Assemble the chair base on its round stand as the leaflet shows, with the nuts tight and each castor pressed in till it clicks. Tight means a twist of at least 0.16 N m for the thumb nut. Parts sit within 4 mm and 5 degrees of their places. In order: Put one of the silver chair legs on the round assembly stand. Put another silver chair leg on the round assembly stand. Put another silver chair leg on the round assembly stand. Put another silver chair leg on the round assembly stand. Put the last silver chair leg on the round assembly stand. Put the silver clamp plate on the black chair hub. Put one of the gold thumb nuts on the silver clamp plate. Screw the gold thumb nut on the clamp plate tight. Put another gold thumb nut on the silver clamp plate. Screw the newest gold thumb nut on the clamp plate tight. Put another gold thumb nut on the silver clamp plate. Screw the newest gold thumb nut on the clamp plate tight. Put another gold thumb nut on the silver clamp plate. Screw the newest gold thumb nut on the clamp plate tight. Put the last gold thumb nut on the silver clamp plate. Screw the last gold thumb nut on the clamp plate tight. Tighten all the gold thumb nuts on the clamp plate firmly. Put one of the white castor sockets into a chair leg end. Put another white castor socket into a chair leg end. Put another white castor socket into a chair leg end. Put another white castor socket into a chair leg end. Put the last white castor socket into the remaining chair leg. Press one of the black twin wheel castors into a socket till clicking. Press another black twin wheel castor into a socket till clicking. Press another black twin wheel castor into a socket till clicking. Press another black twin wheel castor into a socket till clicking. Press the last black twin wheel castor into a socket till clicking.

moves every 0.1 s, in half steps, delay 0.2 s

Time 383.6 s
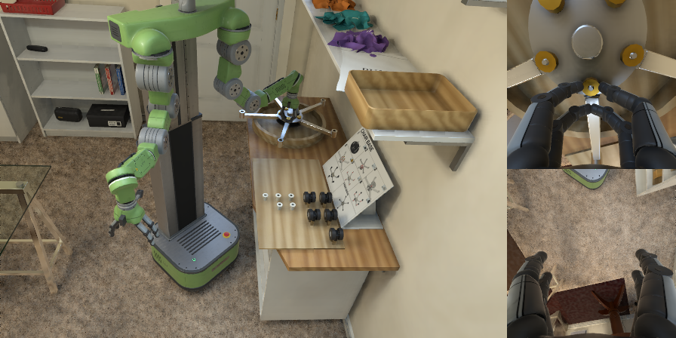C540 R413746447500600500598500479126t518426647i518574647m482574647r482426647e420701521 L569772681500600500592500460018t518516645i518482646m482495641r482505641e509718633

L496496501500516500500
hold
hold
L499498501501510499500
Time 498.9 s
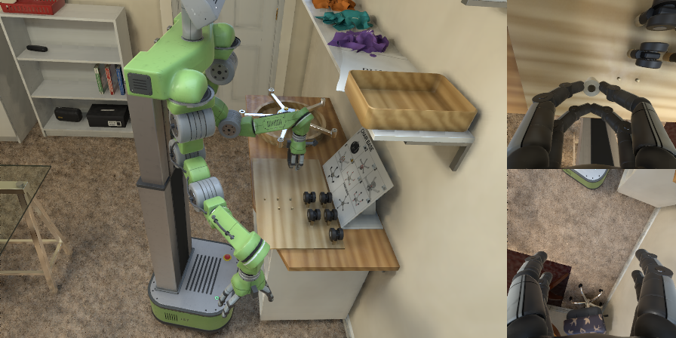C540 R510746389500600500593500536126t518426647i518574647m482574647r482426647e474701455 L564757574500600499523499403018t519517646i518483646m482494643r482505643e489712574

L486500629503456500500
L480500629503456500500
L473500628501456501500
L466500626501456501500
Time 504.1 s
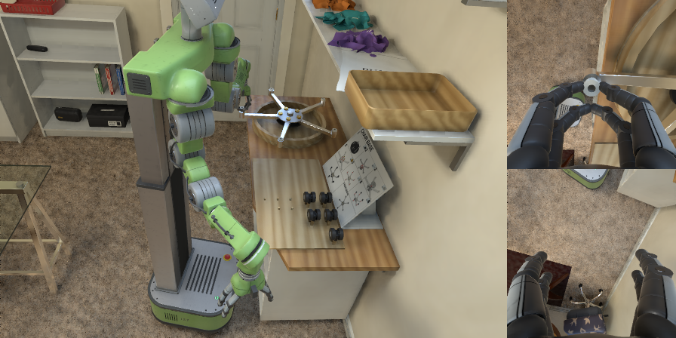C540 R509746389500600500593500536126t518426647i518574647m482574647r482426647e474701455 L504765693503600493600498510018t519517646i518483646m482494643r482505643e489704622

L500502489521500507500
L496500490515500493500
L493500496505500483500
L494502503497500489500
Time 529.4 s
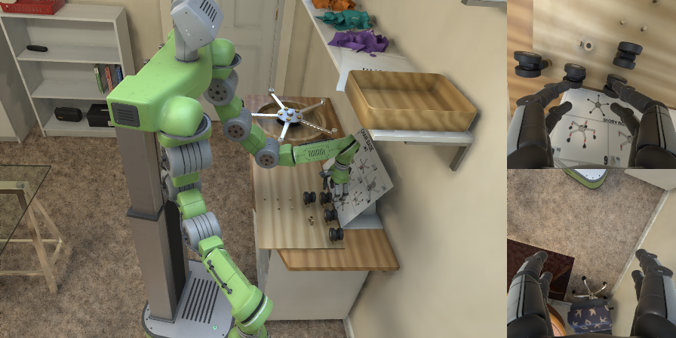C540 R509746350500600500593500536126t518426647i518574647m482574647r482426647e474701416 L602756512499600501477499597061t519538647i518461647m482461647r482539646e529713526

L500512388496522499500
L500520402497518500500
L501530436499512499500
L501536467499508499500
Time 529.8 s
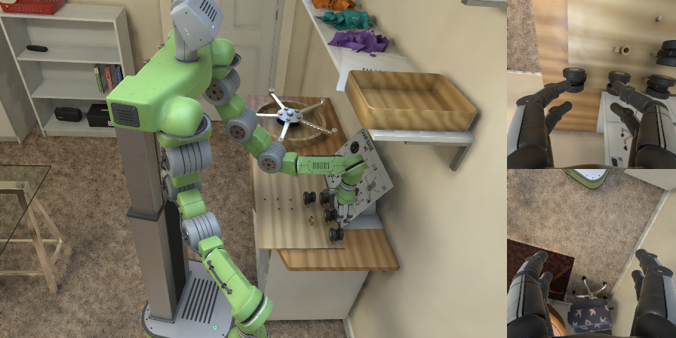C540 R509746350500600500593500536126t518426647i518574647m482574647r482426647e474701416 L603759487499600500493500600061t519538647i518461647m482461647r482539646e532709515

L498526490
L499510501
hold
hold
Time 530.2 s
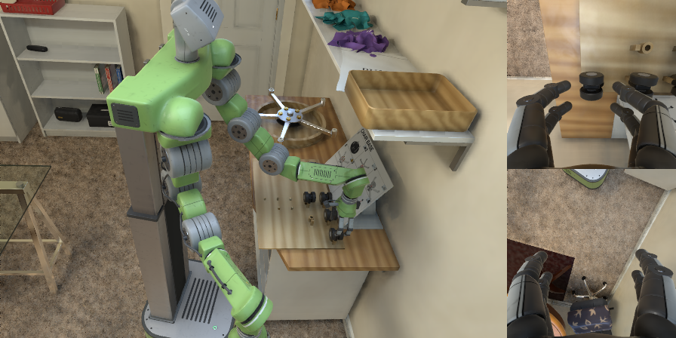C540 R509746350500600500593500536126t518426647i518574647m482574647r482426647e474701416 L603765482499600500497500600061t519538647i518461647m482461647r482539646e533708513

hold
hold
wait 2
L497498506
hold
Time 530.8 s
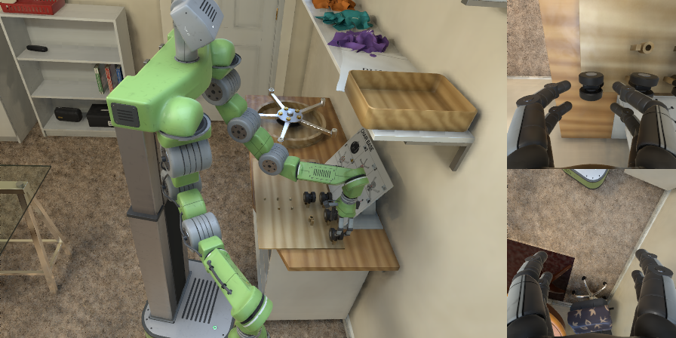C540 R509746350500600500593500536126t518426647i518574647m482574647r482426647e474701416 L603765482500600500497500600061t519538647i518461647m482461647r482539646e533708513

L499498504
hold
hold
L499516499
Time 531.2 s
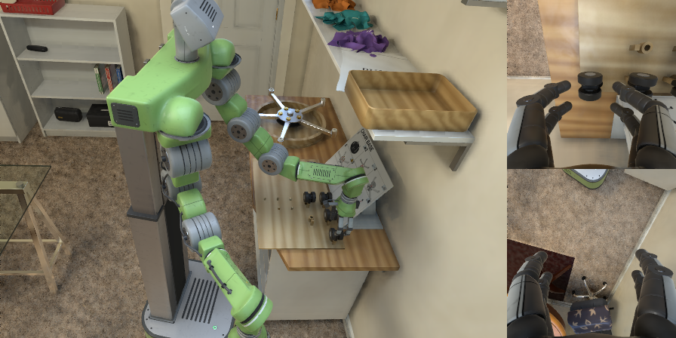C540 R509746350500600500593500536126t518426647i518574647m482574647r482426647e474701416 L603765483500600500497500600061t519538647i518461647m482461647r482539646e532709513

L500532497
L499540499499500499500
L499536501
L497532503
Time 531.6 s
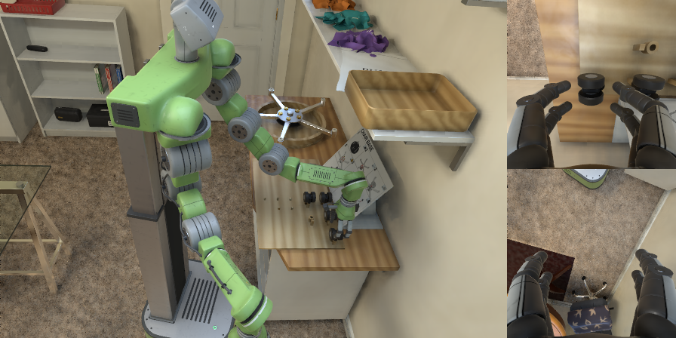C540 R509746350500600500593500536126t518426647i518574647m482574647r482426647e474701416 L604771482500600500497500600061t519538647i518461647m482461647r482539646e533709513

L500524503
hold
L497502503
hold
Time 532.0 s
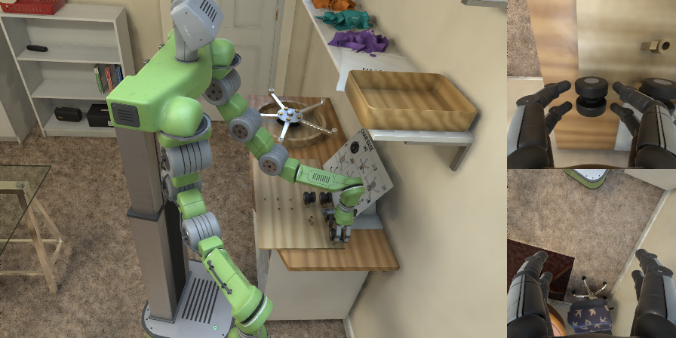C540 R509746350500600500593500536126t518426647i518574647m482574647r482426647e474701416 L604776482500600500497500600061t519538647i518461647m482461647r482539646e533709513

hold
Lt500497500i500503500m500503500r500497501
Lt500492500i500509500m500508500r500492501
Lt500495500i500504499m500504500r500496500
Lt500488497i500517496m500517496r500483496
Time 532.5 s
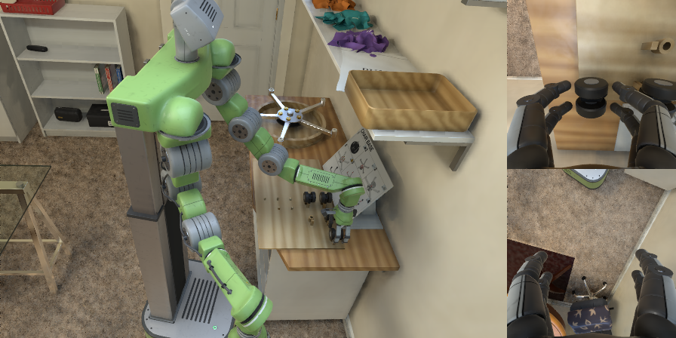C540 R509746350500600500593500536126t518426647i518574647m482574647r482426647e474701416 L604776482500600499497501600056t519535647i518464647m482463647r482537647e532709513

Lt500498500i500503500m500502500r500497500
Lt499500500i500499500
Lt500483496i500524494m500523494r500476494
Lt500467487i500546479m500546479r500455479
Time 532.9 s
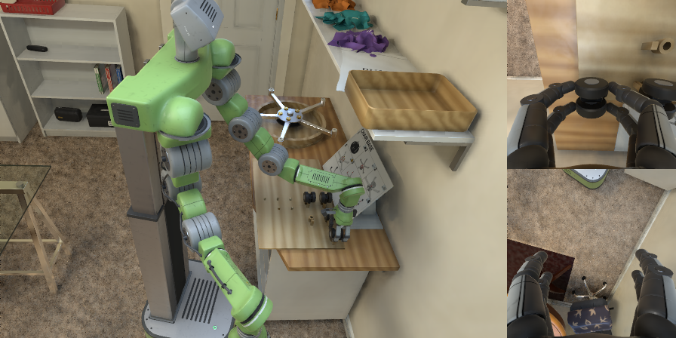C540 R509746350500600500593500536126t518426647i518574647m482574647r482426647e474701416 L604776482500600499497501600047t518532646i518468647m482468647r482532647e532709513

Lt500458478i500557464m500557464r500444464
Lt500461480i500553468m500553468r500447468
Lt500464483i500550472m500550472r500451472
Lt500467486i500548475m500548475r500454476
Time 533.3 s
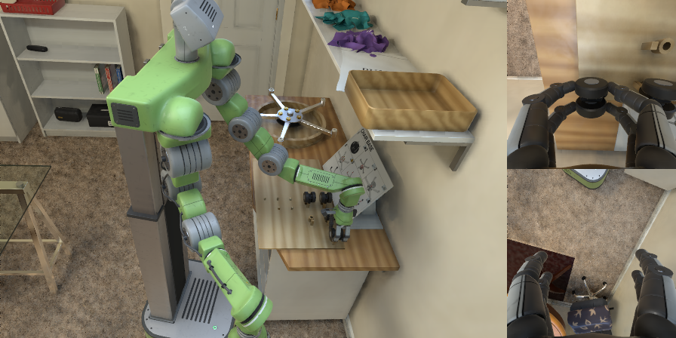C540 R509746350500600500593500536126t518426647i518574647m482574647r482426647e474701416 L604776482500600499497501600042t519528645i518470646m482470646r482528646e532709513

L499494501t500468486i500546476m500546476r500455477
L499476501t500469487i500545477m500545477r500456478
L499452501i500545478m500544478r500457479
L497426503t500470488i500544479
L494410511
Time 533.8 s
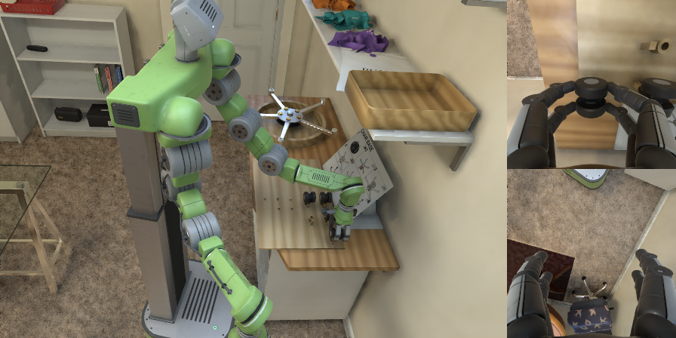C540 R509746350500600500593500536126t518426647i518574647m482574647r482426647e474701416 L604773482500600499497501600042t519528646i518470646m482470646r482529646e532709513

L486420548501502501500
L477442587501504501500m500543479r500458480
L470468611501504501500
L469484621501506501500
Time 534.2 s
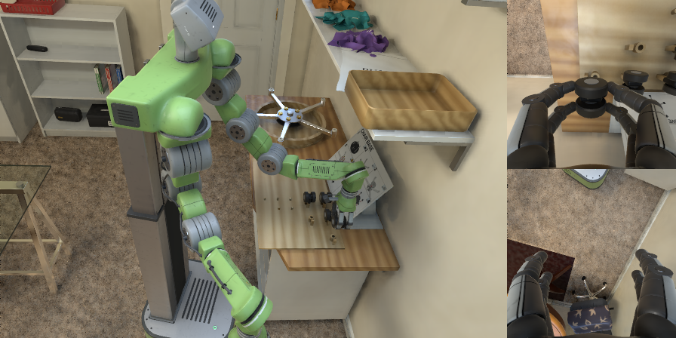C540 R509747349500600500593500536126t518426647i518574647m482574647r482426647e474701416 L602757488501600500498501600042t519528646i518470646m482470646r482529646e529711517

L468492625501506501500
L465494622501506501500
L463494621501508501500
L460494621501508501500
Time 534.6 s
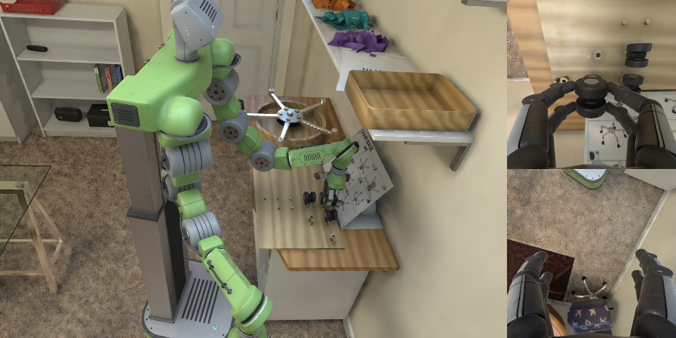C540 R509746350500600500593500536126t518426647i518574647m482574647r482426647e474701416 L594753517501600499502501600042t519528646i518470646m482470646r482529646e521716529

L458494621501508501500
L458492621501508501500
L458492621503508503500
L459492619501508501500
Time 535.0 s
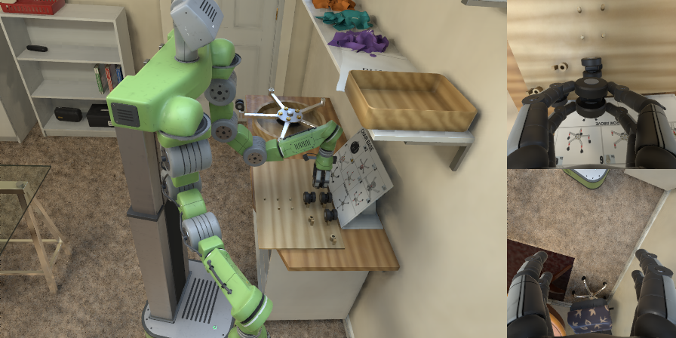C540 R509746350500600500593500536126t518426647i518574647m482574647r482426647e474701416 L586752540501600499508501600042t519528646i518470646m482470646r482529646e513717538

L460492621501508501500t499471488
L459492622501508501500
L460492621501508501500
L460492621503508500500
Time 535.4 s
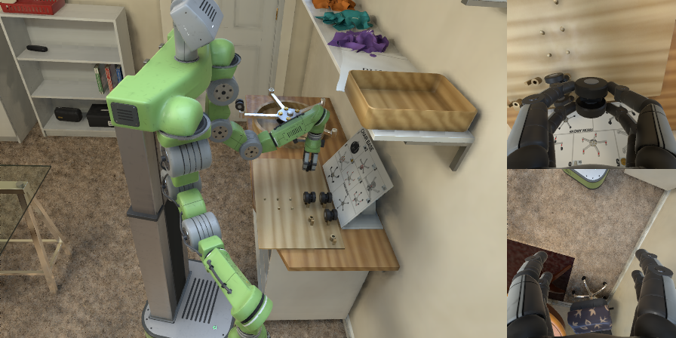C540 R509746350500600500593500536126t518426647i518574647m482574647r482426647e474701416 L578750565501600499514501599042t518528646i518470646m482470646r482529646e508715545

L460492621503508500500t500470488i500545478m500544478r500457479
L462490622501508501500
L463490621501508501500
L462492619503508500500
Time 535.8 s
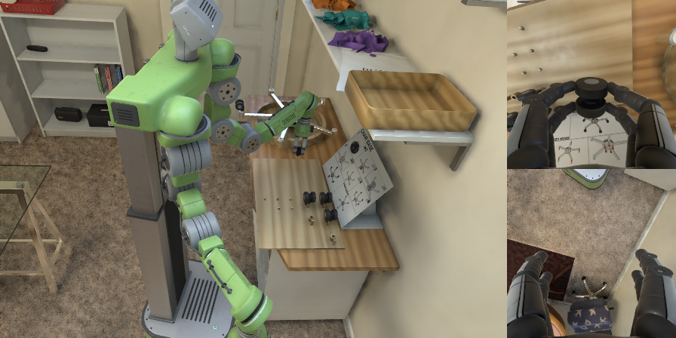C540 R509746350500600500593500536126t518426647i518574647m482574647r482426647e474701416 L570749591501600499520501598042t518529646i518470646m482470646r482529646e508712555

L462494616503506500500
L464498605503506500500
L474512575
L484520545
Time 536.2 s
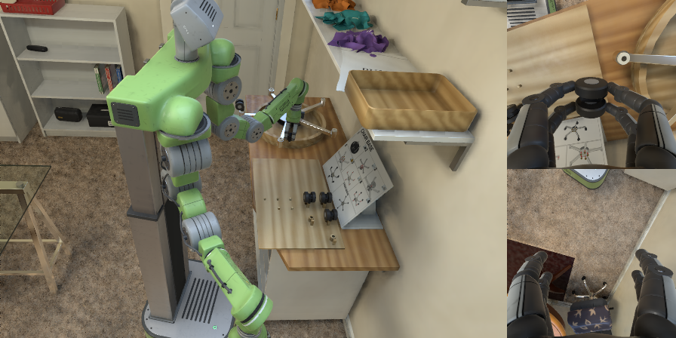C540 R509746350500600500593500536126t518426647i518574647m482574647r482426647e474701416 L562748617500600499525501597042t518529646i518470646m482470646r482529646e510708567

L490514521503502500500
L496504507
hold
hold
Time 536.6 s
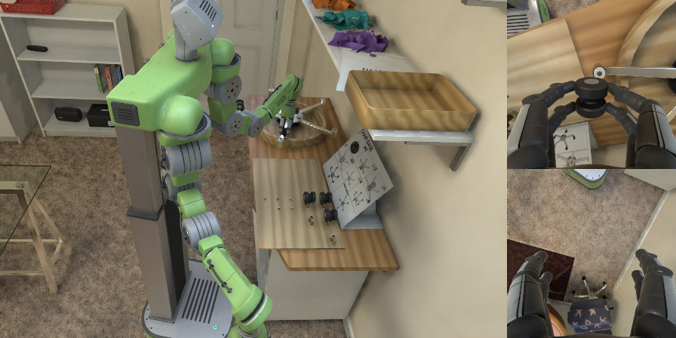C540 R509746350500600500593500536126t518426647i518574647m482574647r482426647e474701416 L559751626500600499527501596042t518529646i518470646m482470646r482529646e510708570

L497498500
hold
hold
hold
